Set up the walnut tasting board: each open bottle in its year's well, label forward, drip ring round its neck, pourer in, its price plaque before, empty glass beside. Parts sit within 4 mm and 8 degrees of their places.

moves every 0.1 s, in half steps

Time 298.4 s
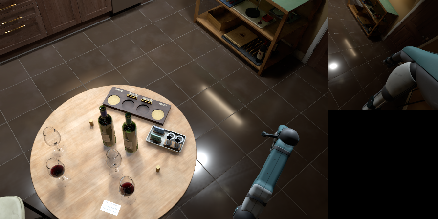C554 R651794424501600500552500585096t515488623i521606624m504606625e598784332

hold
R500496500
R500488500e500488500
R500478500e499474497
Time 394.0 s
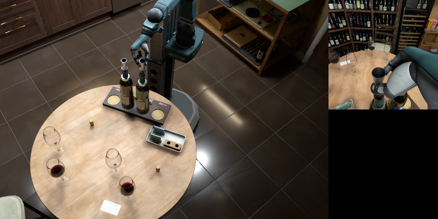C554 R489756507521579442406500466008t517530624i516560626m507545563e550720626

R498504499501498503500
R496508498503494508500
R498510499
R500510500
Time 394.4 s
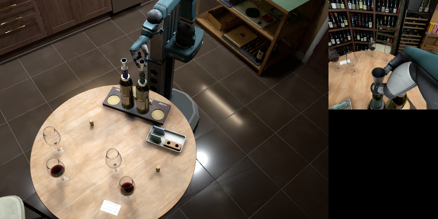C554 R489758507520580444407497464008t517530624i516560626m507545563e550720626

R500510500
R500510500t499516496i503483494
R500512500
R500512500
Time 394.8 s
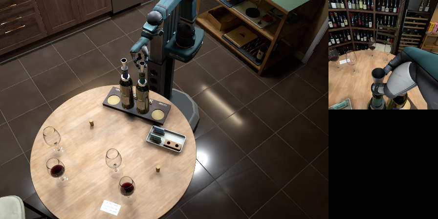C554 R489761507520580444407497464008t515529624i516560626m507545563e550720626

R500512500
R500512500
R500512500
R499510502
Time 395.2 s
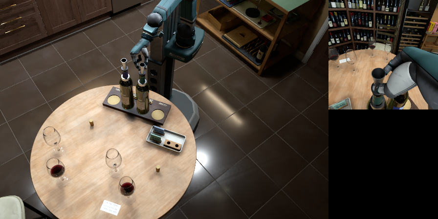C554 R489763507520580444407497464008t515530624i516560626m507545563e550720626

R499510502
R500508500
hold
R500502500
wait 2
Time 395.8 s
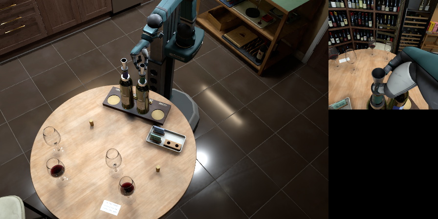C554 R489764507520580443407497464008t515530624i516560626m507545563e550720626

Rt501508498i501491498
Rt500499500i500499500
Rt500498500i500502500
Rt500495500i500503499
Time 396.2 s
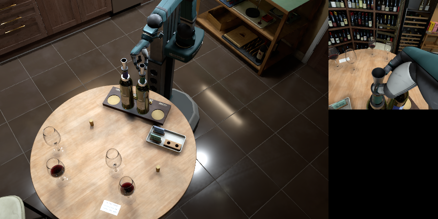C554 R489764507520580444407497464010t515528625i516561626m507545563e550720626

Rt500494500i500508499m500500502
Ri500508499m500497504
Rt499500500i500505500m500499507
Rt500502500i500501500
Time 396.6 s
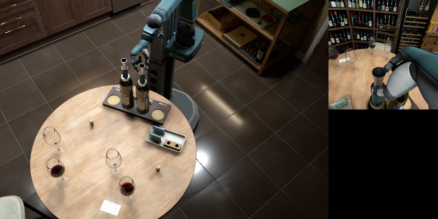C554 R489765507520580444407497464018t515523625i516569625m507543567e550720626

Rm499500506
Rm499500505
Rm500500503
Rm500501502
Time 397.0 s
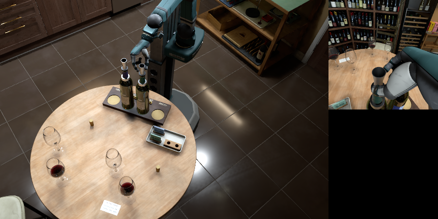C554 R489764507520580444407497464016t515525625i516569625m506543573e550720626

hold
R497492505t500495500i500505500
R495478515500502500500
R492462527500504500500
R488450536500506500500
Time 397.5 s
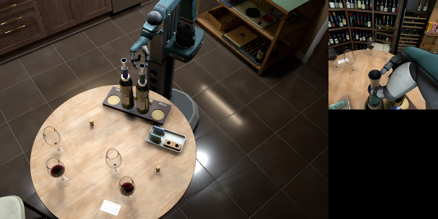C554 R488760510519580443406497465022t515521625i516573625m506544574e551720628

R488456539500506500500
R492478536500506500500
R497512534500506500500
R503546537501504498500
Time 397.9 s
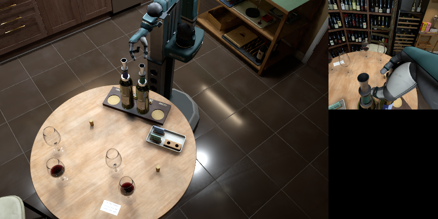C554 R486756518516580442405497470023t515520625i516574625m506544574e554720633

R506572540501504498500
R506586545501506498500
R505594546499506497500
R504594548499508497500
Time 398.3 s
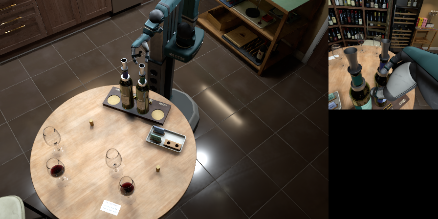C554 R487773527515580441404498474023t515520625i516574625m506544574e558720639

R501594549499508497500
R500594551501508498500
R499592548500508500500
R500588547498508499500
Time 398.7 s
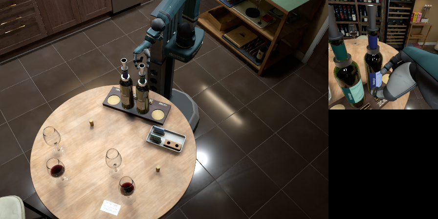C554 R488793537512579440402499479023t515520625i516574625m506544574e561721641

R499574539499508497500
R499552530501506498500
R498532519
R498514510500502500500
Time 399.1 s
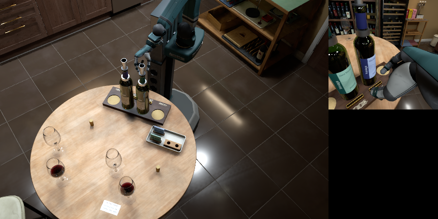C554 R488805544510578439401500484023t515520625i516574625m506544574e560720640

hold
hold
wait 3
R499500497
hold
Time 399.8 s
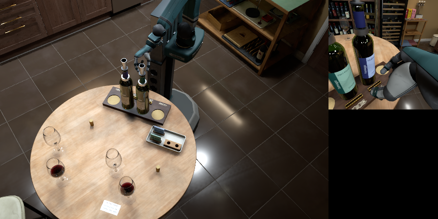C554 R488806544510578439401500484023t515520625i516574625m506544574e560720640

hold
hold
hold
B504500498
B510500495
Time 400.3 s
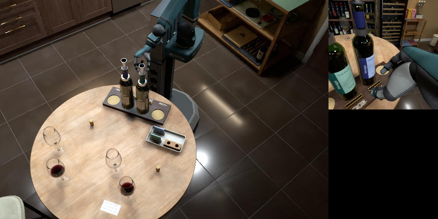C554 R487806544510578439401500485023t515520625i516574625m506544574e561720639

B518500494
B525500493
B533500491
B539500488
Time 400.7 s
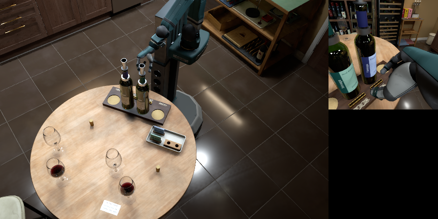C554 R492806542507578438401500489023t515520625i516574625m506544574e570720634

B545500485
R500500500 B551500481
B556500477
B560500473
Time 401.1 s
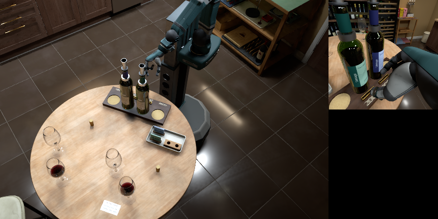C554 R504806535502578438400500496023t515520625i516574625m506544574e588720621

R500500500 B565500470
B568500467
B570499464
B572499461
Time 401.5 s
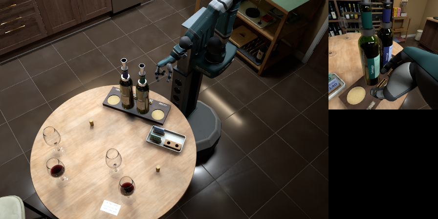C554 R517806526497578438400500505023t515520625i516574625m506544574e611720602

B573499461
B573499461
B572498460
B571498460
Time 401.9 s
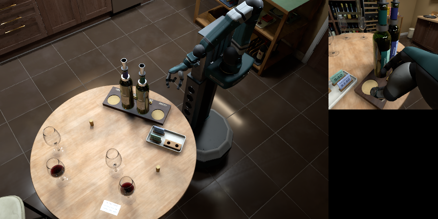C554 R533806512489578439402500518023t515520625i516574625m506544574e633720579

B569498463
B566499465
B562499467
B557499468
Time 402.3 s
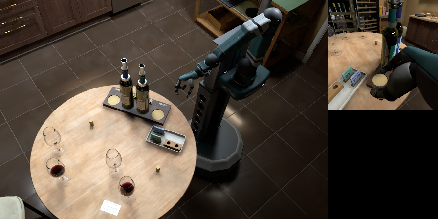C554 R544806501484578440404500526023t515520625i516574625m506544574e651720556

B553499470
B548499474
B541499478
B534499482
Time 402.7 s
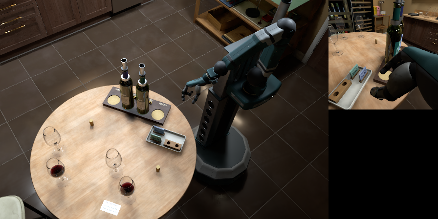C554 R553806490478578442406500535023t515520625i516574625m506544574e663720538

B528500486
B521500490
B513500493
B505500496
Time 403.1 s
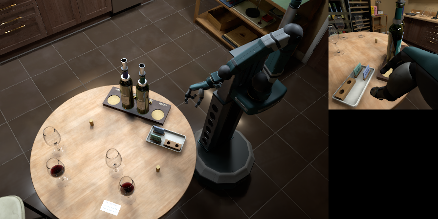C554 R556806485476578443408500538023t515520625i516574625m506544574e668720529

hold
hold
R501500498
hold
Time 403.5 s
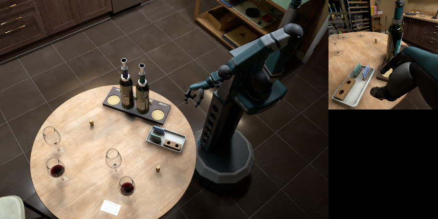C554 R556806485476578443408500538023t515520625i516574625m506544574e668720529

hold
hold
R486508496t500490500i499510500
R471520491t500483500i499517500
